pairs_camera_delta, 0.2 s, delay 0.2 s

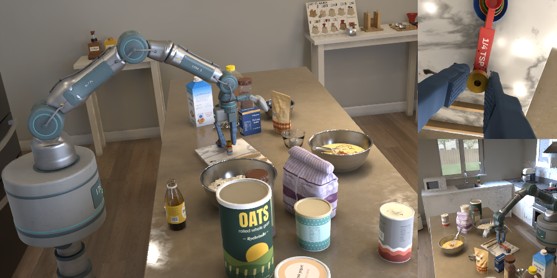R 92 9 1988, 10 91 39, 96 -19 19, 25. Base. Camera 853, -10 -92 -39

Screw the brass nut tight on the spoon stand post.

position x=-2 y=+5 z=-10 rotation rx=+5.0 ry=+47.1 rz=+19.8 grip=-9 | base forward=+0 left=+0 turn_left=+0.0
